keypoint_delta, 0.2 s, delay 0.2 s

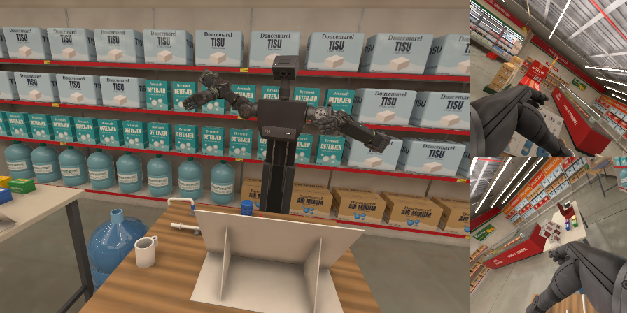R -175 67 990, -10 26 -96, -96 24 17, 81, tips 13 -10 103, 18 89 104, 3 90 105, -11 90 102, -24 88 86. L 316 123 854, -97 17 -19, -17 13 98, 81, tips 13 10 103, 18 -89 104, 3 -89 105, -11 -90 102, -24 -88 86. Base. Camera 574, 1 30 95, 100 -5 0

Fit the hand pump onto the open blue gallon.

R501499506499498499499498499 L500498505501499500501499500 B522503526
